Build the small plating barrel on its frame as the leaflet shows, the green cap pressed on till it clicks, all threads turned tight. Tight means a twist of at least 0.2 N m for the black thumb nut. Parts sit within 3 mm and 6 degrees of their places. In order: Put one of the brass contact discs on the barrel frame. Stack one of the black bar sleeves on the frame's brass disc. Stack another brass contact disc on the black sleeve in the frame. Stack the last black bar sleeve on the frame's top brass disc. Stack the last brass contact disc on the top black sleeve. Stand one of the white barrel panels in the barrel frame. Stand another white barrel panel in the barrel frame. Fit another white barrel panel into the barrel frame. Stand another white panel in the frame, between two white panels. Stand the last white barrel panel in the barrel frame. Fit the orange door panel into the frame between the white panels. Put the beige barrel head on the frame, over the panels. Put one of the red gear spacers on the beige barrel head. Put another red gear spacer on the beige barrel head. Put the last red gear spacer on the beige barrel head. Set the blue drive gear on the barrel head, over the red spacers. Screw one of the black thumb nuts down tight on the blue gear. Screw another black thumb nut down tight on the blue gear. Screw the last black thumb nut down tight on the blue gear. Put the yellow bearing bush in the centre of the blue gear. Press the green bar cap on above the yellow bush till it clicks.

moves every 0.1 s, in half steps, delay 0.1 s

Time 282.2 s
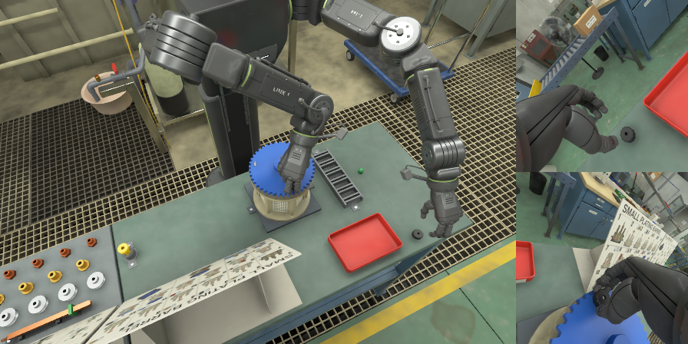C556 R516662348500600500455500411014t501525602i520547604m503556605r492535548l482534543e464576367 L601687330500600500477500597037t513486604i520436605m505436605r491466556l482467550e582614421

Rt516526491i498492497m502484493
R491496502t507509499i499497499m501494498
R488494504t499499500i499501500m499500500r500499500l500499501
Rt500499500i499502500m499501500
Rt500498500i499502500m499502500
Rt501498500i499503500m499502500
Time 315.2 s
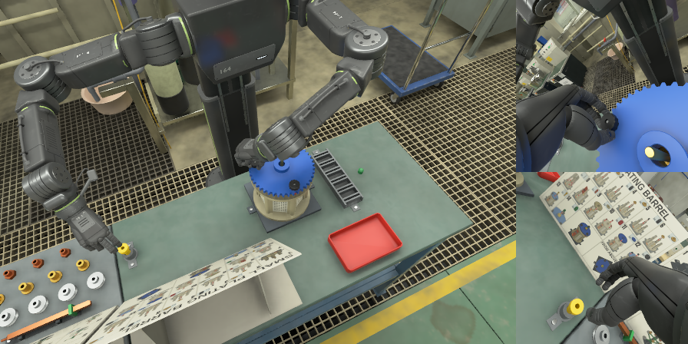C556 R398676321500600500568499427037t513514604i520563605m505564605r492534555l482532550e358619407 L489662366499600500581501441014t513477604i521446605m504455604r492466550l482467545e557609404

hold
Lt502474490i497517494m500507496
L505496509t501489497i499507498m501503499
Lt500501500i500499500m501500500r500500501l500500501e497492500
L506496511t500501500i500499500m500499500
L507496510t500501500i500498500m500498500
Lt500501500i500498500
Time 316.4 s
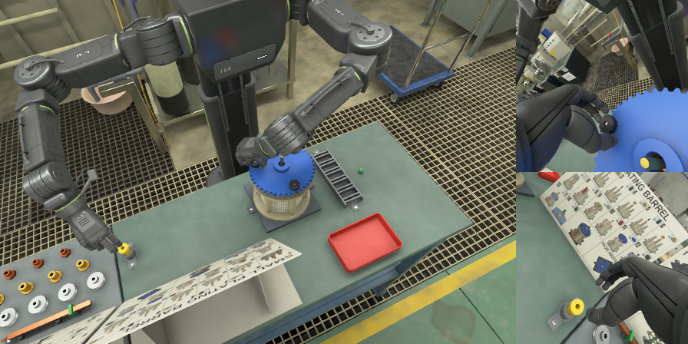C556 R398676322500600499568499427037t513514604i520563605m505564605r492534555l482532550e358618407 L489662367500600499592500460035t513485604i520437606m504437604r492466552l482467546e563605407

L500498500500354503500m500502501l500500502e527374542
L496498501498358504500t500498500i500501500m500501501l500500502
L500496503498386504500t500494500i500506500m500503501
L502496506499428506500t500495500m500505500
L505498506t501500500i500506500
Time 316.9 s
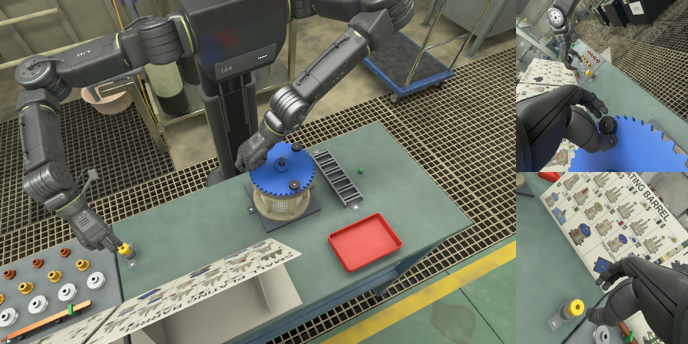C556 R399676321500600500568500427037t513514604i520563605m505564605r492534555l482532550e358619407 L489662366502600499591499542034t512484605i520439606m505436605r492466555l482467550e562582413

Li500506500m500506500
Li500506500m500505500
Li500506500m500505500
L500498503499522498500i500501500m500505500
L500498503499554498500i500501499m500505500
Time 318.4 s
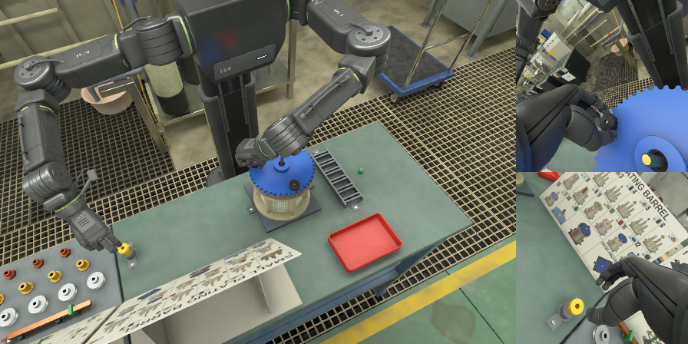C556 R398676321500600500568499427037t513514604i520563605m505564605r492534555l482532550e358619407 L489662366499600500583501444016t516478604i521445606m504453604r492466552l483467547e558608404

Lr499500498l500500498
L507498510t497467485i497521491r500500498
Lt503471488i497520492m497511494
L510496510t504487496i498510497m499504498
L511494511t504502501i499500500m501499500r500500501l500500501
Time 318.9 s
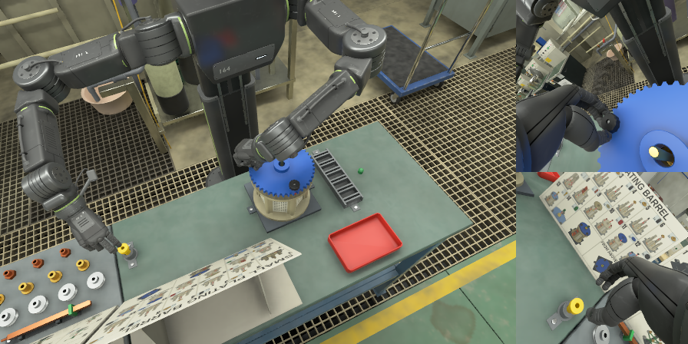C556 R398676321500600500568499427037t513514604i520563605m505564605r492534555l482532550e358618407 L488662366499600500580501441011t508475603i522447606m506456604r492467549l482466545e556608404

L511494511t504503501i498499500m502498500
Li499498500m501498500
Lt503502500i499498500m501498500
Lt502503499i500497499m501497499
L509496511499472498500t502509500i500492499m501485500r500500502l500500501
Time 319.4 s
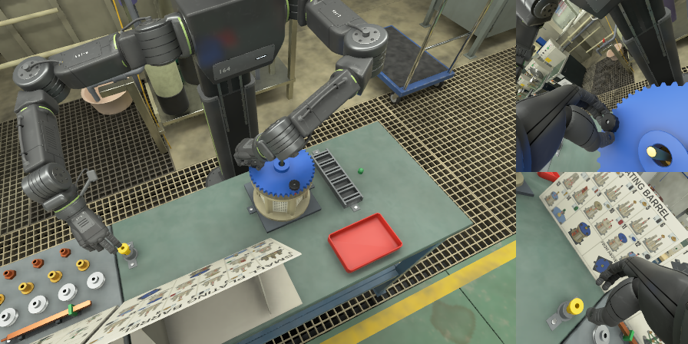C556 R398677321500600500568499427037t513514604i520563605m505564605r492534555l482532550e358618407 L489662366499600500580501441019t511479604i520443606m507452605r492467550l482466546e557608404

L507498510499428498500t501509500i500493499m501483499r500500503e551478527
L506498508499386498500t501505501i500496500m500483500l500500501e568454539
L501500502500362500500t500499500m498495500r500499503l500500501e563424545
L496498498500356500500i500501500m498502501r500500502l500500501
L492498499500356503500t500497500l500500501e473330534
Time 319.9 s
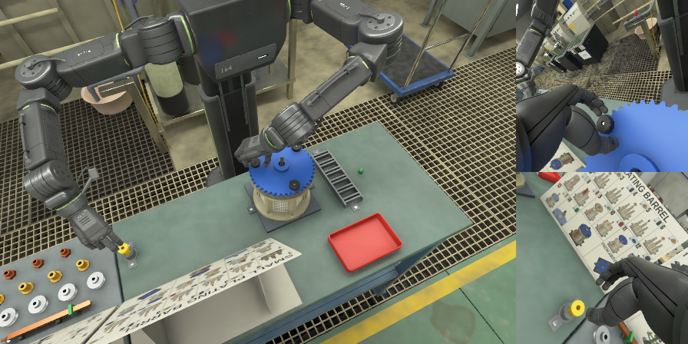C556 R399676322500600499568499427037t513514604i520563605m505564605r492534555l482532550e358619407 L490662367501600499599498484040t513487604i520437605m507433604r492466553l482466547e566602409

L495496504498378504500t500495501i500505500r500500501l500501503
L500496507498420507500m499504500
Lt500499500i500505500m500505500e450422513
Lt501501500i500505500
Li500505500m500504500
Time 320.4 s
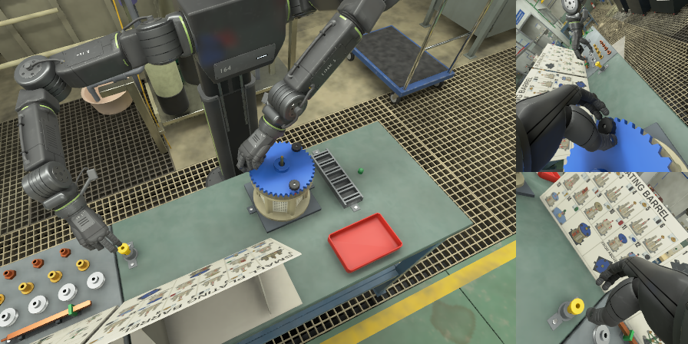C556 R398676322500600500568499427037t513514604i520563605m505564605r492534555l482532550e358619407 L489662367501600500585500553030t512483605i520442605m505440605r492466555l482467550e557574414

L503500500500498500500t500501500i500505500m500505500
L500500503499514498500i500505500e537548492
L498498504499546498500i500501500m500505500
L502498503500578500500m500505500
L508500501501600502500m500505500e561670481
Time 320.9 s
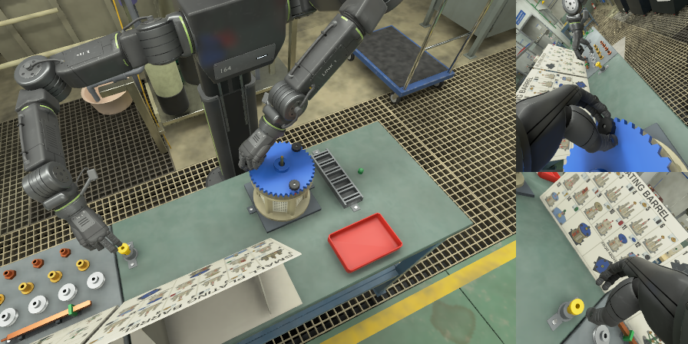C556 R398676322501600499568499427037t513514604i520563605m505564605r492534555l482532550e358619407 L488662367501600499590499544025t512485605i520448606m506447605r492466555l482467550e565586413

L510500503501610502500m500505500
L504500505500612503500t501486497i499507498m499505497r500500499l501500499
L500500507500614503500t502473492i497515495m499512494r500500498l501500498e452570464
L502500506501614502500t504465486i497520492m499516491r500500497e431544460
Re500500497 L502498506501598502500t503469487i497520492l501500498
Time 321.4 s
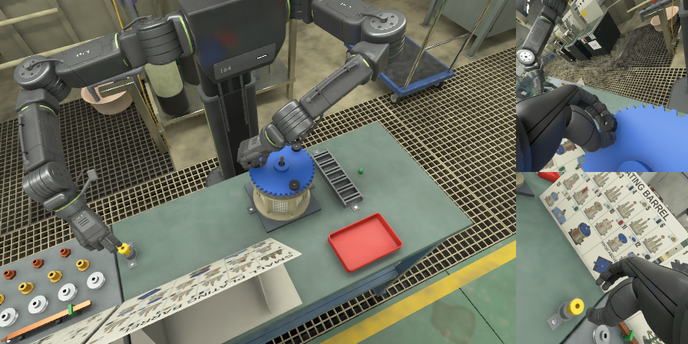C556 R398676321500600500568499427037t513514604i520563605m505564605r492534555l482532550e358618407 L489662366501600499598499481018t513479604i520446606m505450605r492466554l482467549e566605409

L503498508501566502500r499500498l501500498e448512475
L503498508r499500498
L505496506500514500500t501470487r500500498l500500498
Lr500500498l500500498
L505498506
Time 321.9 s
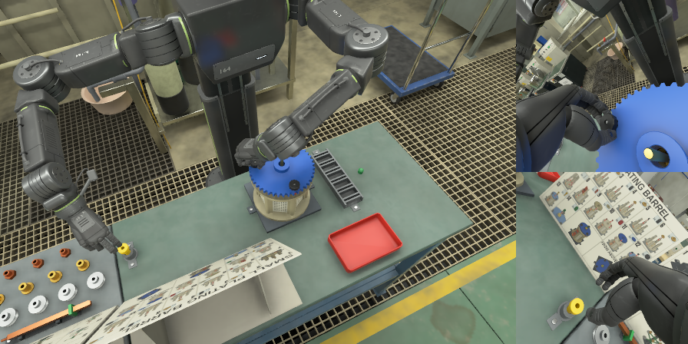C556 R398676321500600500568499427037t513514604i520563605m505564605r492534555l482532550e358618407 L489662366499600500581501441017t515478604i522447606m507450604r492466551l483467546e557608404

Lm498513493r500500498l500500498
R502504506 Lt500483494i497511496m499508496r500500499l500500499
R501520504 L506496508t500498500i500501500m500501500r500500501l500500501
R499542506501498502500 Lt500501500i500499500m500499500
R499560506 L505494506t500501500i501499500m500499500
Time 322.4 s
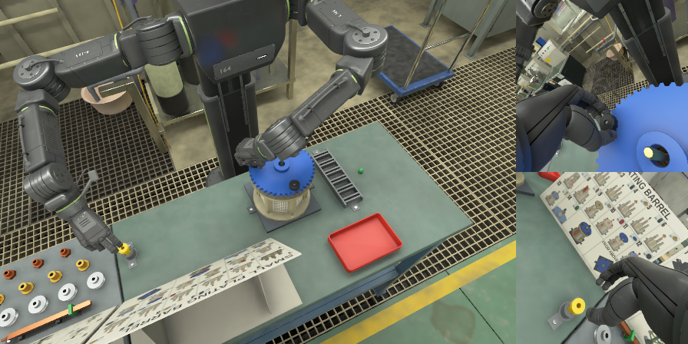C556 R398678321501600500568499427037t513514604i520563605m505564605r492534555l482532550e358618407 L489662366499600500580501440019t515479604i521445606m506449605r492467550l482467545e557608404

R498568507 L504488505
R499564506e508486471 L502474503499498498500i500499500m501500499
R498552504e508484474 L504458505499492498500t500503500i500497500m501499499
R501538504e508484474 L506446505499480498500
R501524504t500505500i499495500m500495500 L515440506500468500500t500502500m500500499
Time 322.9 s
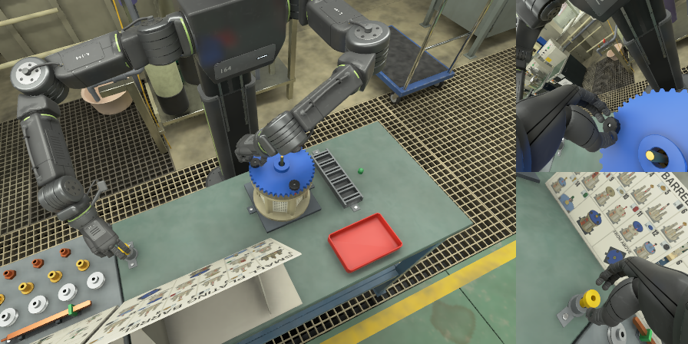C556 R398691322500600500569500427037t513514604i520563605m505564605r492534555l482532550e360616402 L490657367499600500582500443025t515482604i522442606m507446605r492467551l482467546e558605405

R502514503 L527438509500458500500t500499500i499499500m499497500r500500501l500500501
Ri500495500m500495500 L543442513500452500500t499497500i499500499r500500503l500500502e561456539
R501502502t500503500i500495500m500495500 L556452517500450500500i498501499l500500503e572460551
Rt500503500i500495500m500495500 L566466520500448500500t498498500r500499503e574464557
Rt500503500i500495500m500495500 L571480521501448502500m499499500r500500502e573470562
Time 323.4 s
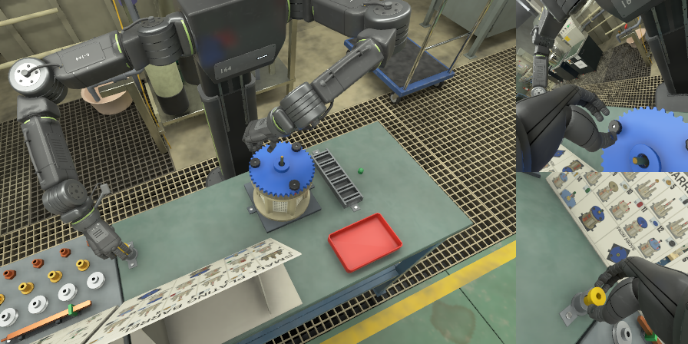C556 R398693322500600500569500427025t513519604i520557605m505557605r492534555l482532550e360615400 L496647368500600499595500467025t514480604i520442605m506443605r492467553l482467548e567599410

Rt500499500i500499500m500495500 L576490520501448502500l500500501e571476566
Rt500501500i500499500m500499500 L577498521501448502500r500500501
Rt500506499i499497499m500499499 L577502521500448500500
Rt501508499m500499499r500500497l500500498 L577508521500448500500
Rt501506499 L577512521500448500500l501500501
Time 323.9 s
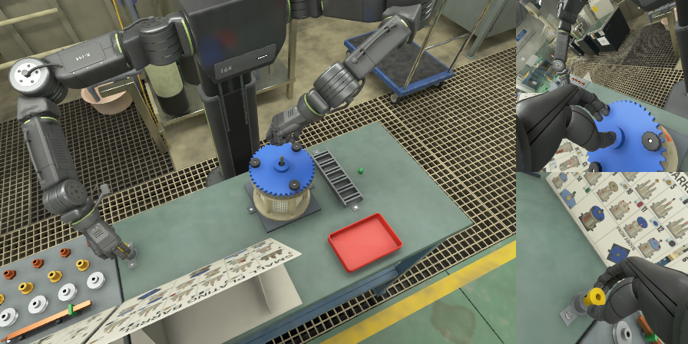C556 R398693322500600500569500427022t512520604i520555605m505555605r492534555l482532550e360615400 L511646372500600499600500503025t513479604i520442605m505442605r492466555l482467549e582594424

Rt501506499m500498499l501500498 L577518521502448499500
Ri500496499r500500498l501501498 L576520520500448500500e542488571
Rr500500498 L574522521500448500500e537486570
Rl500500498 L574524521500448500500
L574526521500448500500
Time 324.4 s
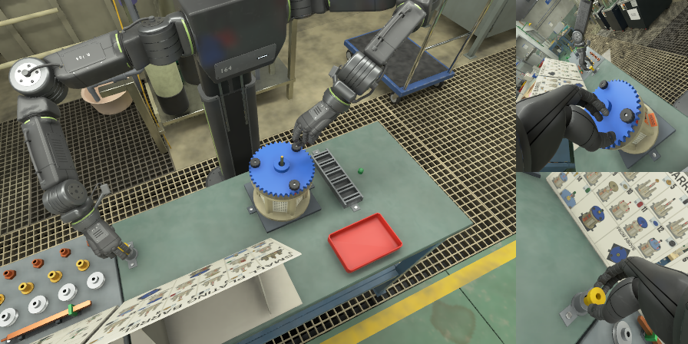C556 R398693322500600500569500427022t513520604i520555605m505555605r492534551l483533546e360615400 L526650375500600499593500538025t513479604i520442605m505442605r492466555l483467550e592592438

Rr499501499l500501499 L573528519500448500500
L572530518500448500500
L570534519500448500500
L569534520500448500500
L569536520500448500500e519518554
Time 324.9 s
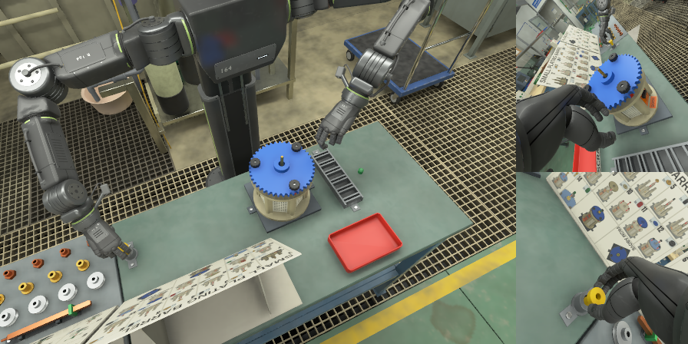C556 R398693322500600500569500427022t513520604i520555605m505555605r491535550l482534545e360615400 L540656378500600499573501568025t513479604i520442605m505442605r492466555l483467550e597591451

L567536519500448500500e520534553
L567540519500448500500e520540553
L567542519502448499500e516538543
L565544518500448500500e514544545
L563546517499448498500e513546543
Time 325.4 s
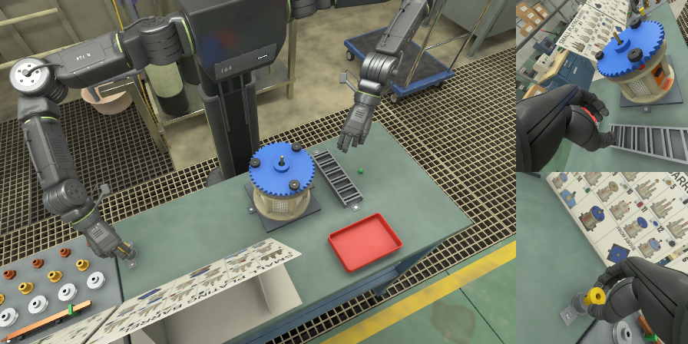C556 R398693322500600500569500427022t513520604i520555605m505555605r491535550l482534545e360615400 L553664381500600500545500589025t513479604i520442605m505442605r492466555l483467550e601596462

L563548517499448498500
L561550516499448498500
L558552516500448500500
L552556515500448500500
L548558513500448500500
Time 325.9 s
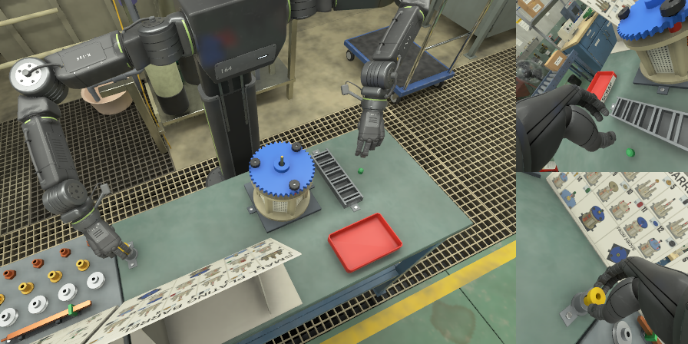C556 R398693322500600500569500427022t513520604i520555605m505555605r491535550l482534545e360615400 L565674384500600500512500599025t513479604i520442605m505442605r492466555l483467550e603605469

L540560512499452498500
L530556510499456498500
L520548507499464498500
L511536504499474498500
hold
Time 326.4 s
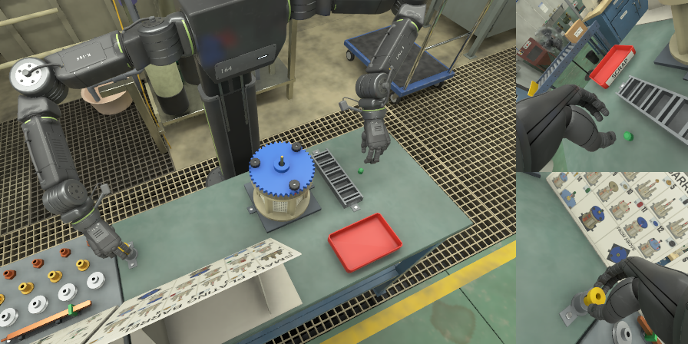C556 R398693322500600500569500427022t513520604i520555605m505555605r491535550l482534545e360615400 L572685386500600500482501598025t513479604i520442605m505442605r492466555l483467550e603611470

L501508502500492500500
hold
hold
L500500503
hold
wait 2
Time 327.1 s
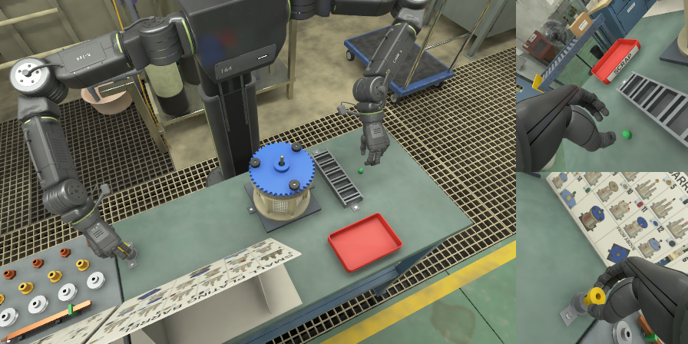C556 R398693322500600500569500427022t513520604i520555605m505555605r491535550l482534545e360615400 L572687386500600500477500597025t513479604i520442605m505442605r492466555l483467550e603613469

R502498503 L501500504
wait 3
R500478503
R502460503
R506440505
R513430507500498500500
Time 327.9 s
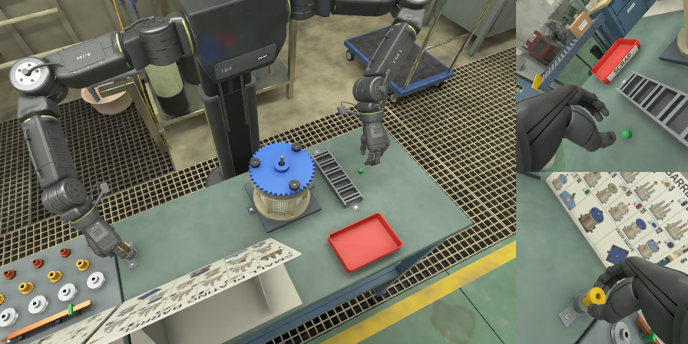C556 R398690322500600500569500427022t513520604i520555605m505555605r491535550l482534545e360615402 L572687386500600500477500597025t513479604i520442605m505442605r492466555l483467550e603613469

R532428516500492500500
R554430524500488500500t501506499r500500499l500500499
R582430535500484500500t501507499
R603426542500480500500t501508498i499495498r500501498
R615424548500478500500t501509498m500498499l500501499
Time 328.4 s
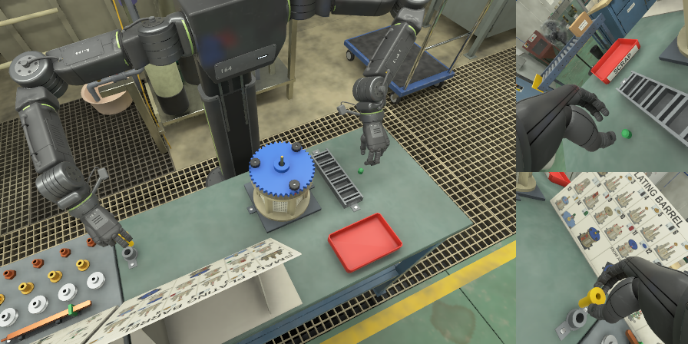C556 R405678325500600500572500431022t513520604i520555605m505555605r491535549l482534545e359615405 L572687386500600500477500597025t513479604i520442605m505442605r492466555l483467550e603613469

R622422550500476500500t501510498i499494499m500496500
R624424553502476499500m500496499r500501499l500501499
R627426553502476499500
R627428553502476499500
R629430552500476497500
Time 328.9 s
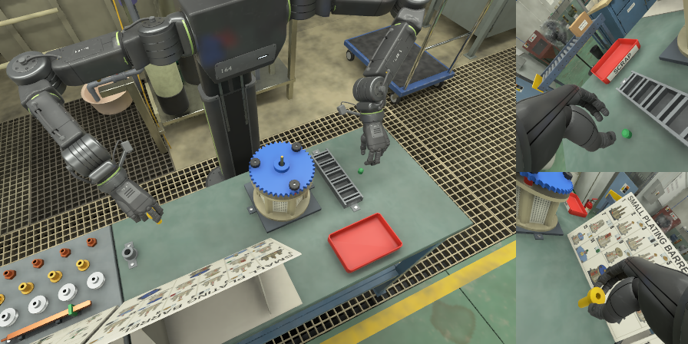C556 R429663334499600500582501443021t513521604i520555606m506554605r491536547l481535543e360613401 L572687386500600500477500597025t513479604i520442605m505442605r492466555l483467550e603613469

R630432554500476497500
R630432554500476497500
R631434555500476500500e557472413
R631436555500476500500e566460409
R631438555500476500500
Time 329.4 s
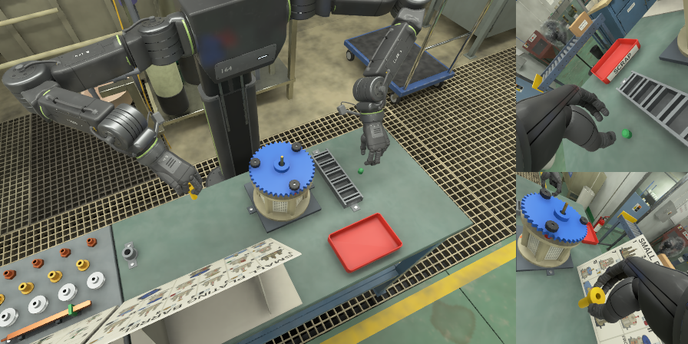C556 R454650344500600500590500457021t513521604i520555606m506554605r491536547l481535543e367610387 L572687386500600500477500597025t513479604i520442605m505442605r492466555l483467550e603613469

R631440555500476500500
R634444556500476497500
R635448557500476497500
R635454557500478497500
R634462556502478499500e624450432
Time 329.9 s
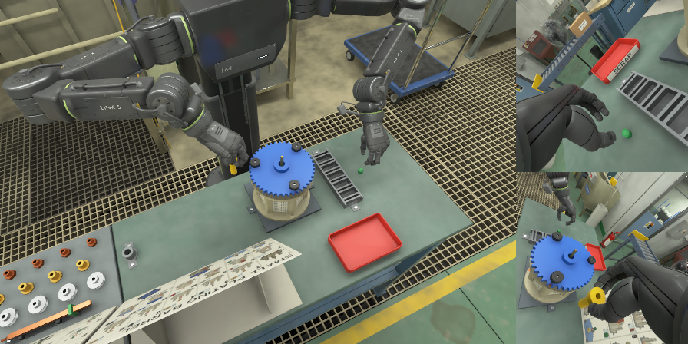C556 R480638354499600500596501472021t513521604i520555606m506554605r491536547l481535543e384600369 L572687386500600500477500597025t513479604i520442605m505442605r492466555l483467550e603613469

R624476553502480499500
R611492546500482497500
R582514535500484497500
R554528524500488497500
R528528514499492498500
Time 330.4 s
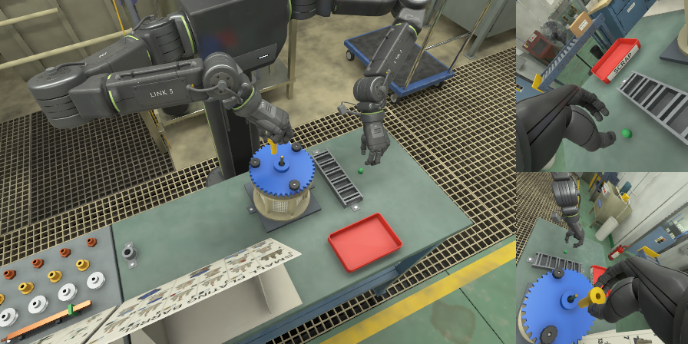C556 R504634363499600500599501485021t513521604i520555606m506554605r491536547l481535543e407593358 L573687386500600500477500597025t513479604i520442605m505442605r492466555l483467550e603613469

hold
R502508503499498498500
hold
hold
hold
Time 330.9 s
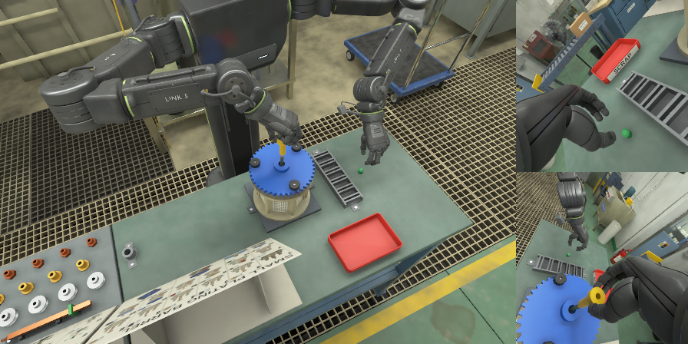C556 R508638365500600500599500489021t513521604i520555606m506554605r491536547l481535543e411594356 L572687386500600500477500597025t513479604i520442605m505442605r492466555l483467550e603613469

hold
Rt502509498i499493498
R496498501
hold
hold
hold
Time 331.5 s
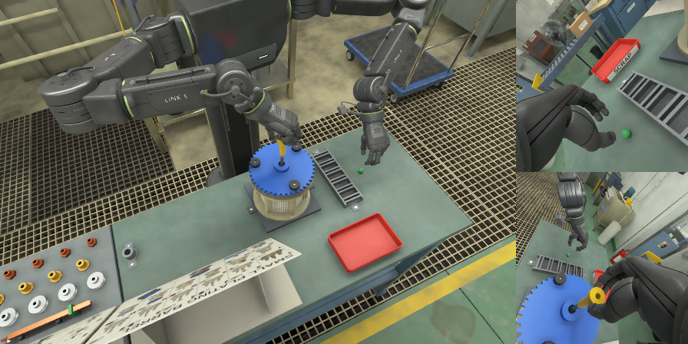C556 R508638365500600500599500489021t513521604i520555606m506554605r491536547l481535543e410594356 L572687386500600500477500597025t513479604i520442605m505442605r492466555l483467550e603613469

R498500501
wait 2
R497502500504500502500
R499506498505500504500
R497510500
R498514501
R498514501
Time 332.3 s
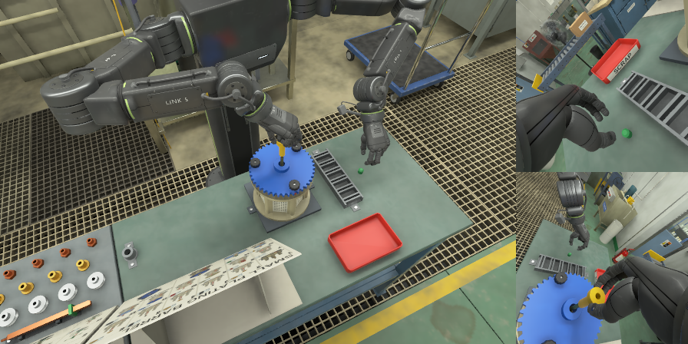C556 R508639364499600502599502489021t513521604i520555606m506554605r491536547l481535543e411595356 L572687386500600500477500597025t513479604i520442605m505442605r492466555l483467550e603613469

R500514500
R500514500
R498514501
R497518502
R497524502
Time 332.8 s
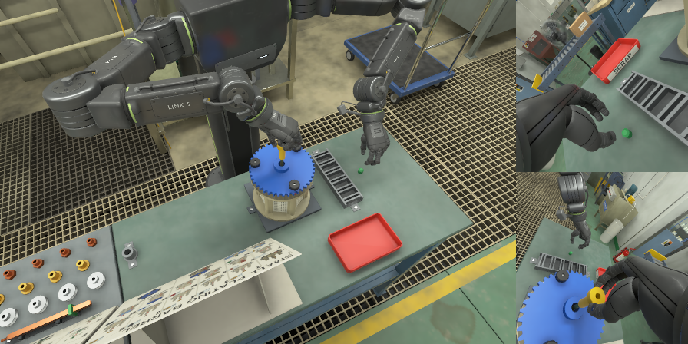C556 R508642364498600502599502489021t513521604i520555606m506554605r491536547l481535543e411596356 L572687386500600500477500597025t513479604i520442605m505442605r492466555l483467550e603613469

R497528502e502506499
R498530501
R498530501
R498530501
R497530502
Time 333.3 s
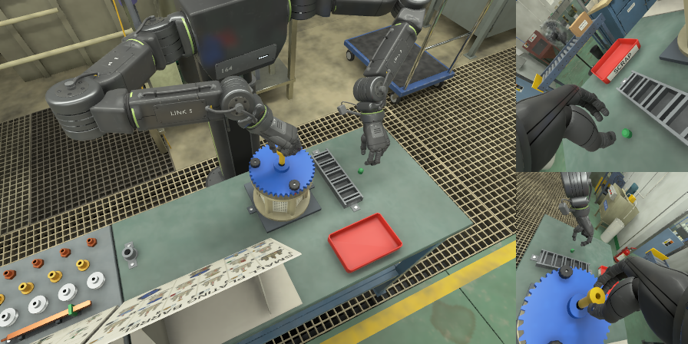C556 R508648364498600502599502489021t513521604i520555606m506554605r491536547l481535543e411598355 L572687386500600500477500597025t513479604i520442605m505442605r492466555l483467550e603613469

R498530504
R498530504m500498500
R498530501
R498530501
R498528501
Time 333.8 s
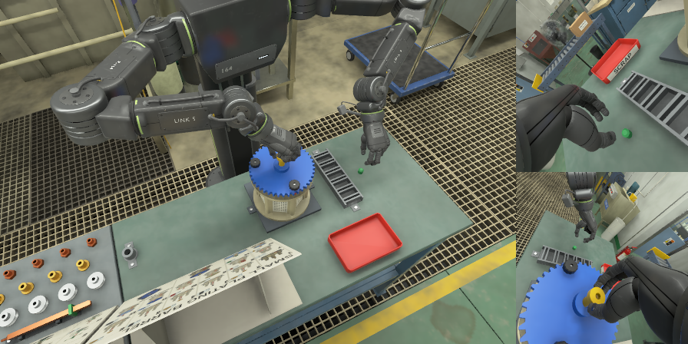C556 R508654364498600502599502489021t513521604i520555606m506554606r491536547l481535543e411601355 L572687386500600500477500597025t513479604i520442605m505442605r492466555l483467550e603613469

R498522501
R498516501t501507498i499495498
R498510501t500502500i500498500m500499500
R497506502t500499500i500501500m500501500
Rt500499500i500501500m500502500
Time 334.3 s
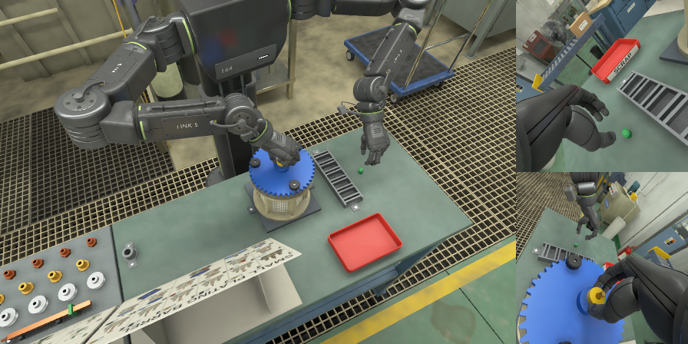C556 R508658364498600502599502489022t513520604i520555606m506554606r491536547l481535543e412603354 L572687386500600500477500597025t513479604i520442605m505442605r492466555l483467550e603613469

R497502502t500498500i500502500m500502500
Rt500498500i500503500m500503500
Rt500495500i500507500m500507500r500499501l500499501
Rt500497500
Rt500499500r500498503l500499503
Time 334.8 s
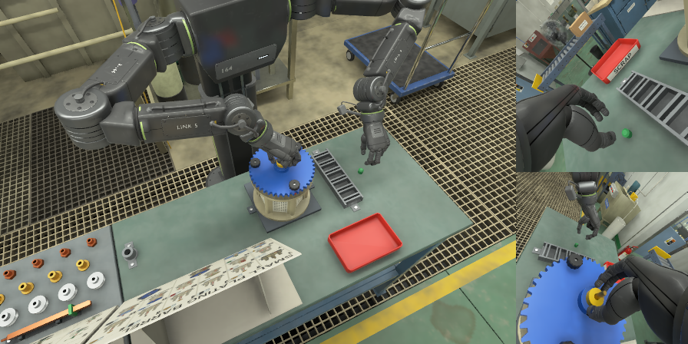C556 R508658364498600502599502489033t513516604i520562606m506561606r492536548l481535544e412603354 L572687386500600500477500597025t513479604i520442605m505442605r492466555l483467550e603613469

R498496501m500501499r500498504l501498505 L498502501
R498482501i500500499r500499505 L498516501
R498466501r500500504l500500502 L498534501
R496448501l500500501 L500556503e497520480
R487438500r500500502l500500501 L500570503
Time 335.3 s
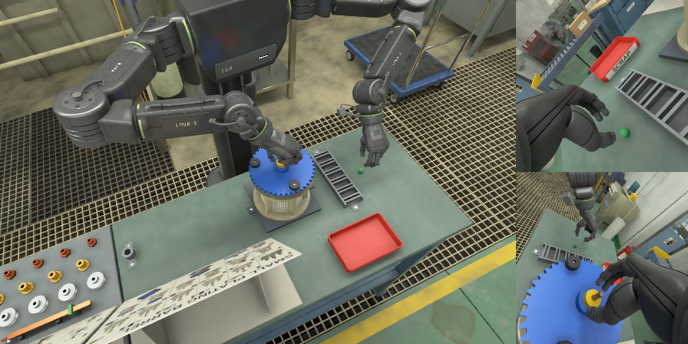C556 R508655364498600502599502489034t513516604i520563605m506562605r492534554l482533548e411602355 L573691386500600500477500597025t513479604i520442605m505442605r492466555l483467550e603615468

R467432493 L500568503
R445428487 L497560502
R420426478l501500501 L497544502
R402424472e407486544 L497530502t500498500i500502500m500502500
R392424467e401494551 L497518502t500496500i500504500m500504500
